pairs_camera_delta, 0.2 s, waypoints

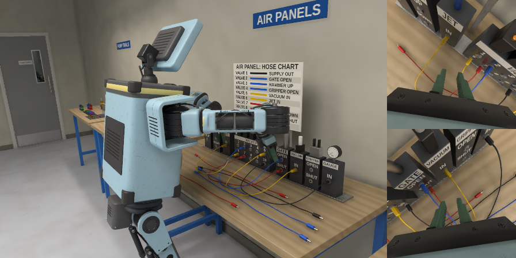R 374 133 1337, 42 87 26, 13 23 -96, 26. L 161 61 1671, 26 81 53, 84 8 -53, 27. Base. Camera 1471, -5 -97 -24

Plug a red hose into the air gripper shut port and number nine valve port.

R: position x=+1 y=+7 z=-17 rotation rx=+0.4 ry=+9.2 rz=+2.5 | L: position x=-24 y=-2 z=+24 rotation rx=-0.5 ry=-8.9 rz=-2.2 | base forward=+0 left=+0 turn_left=+0.0
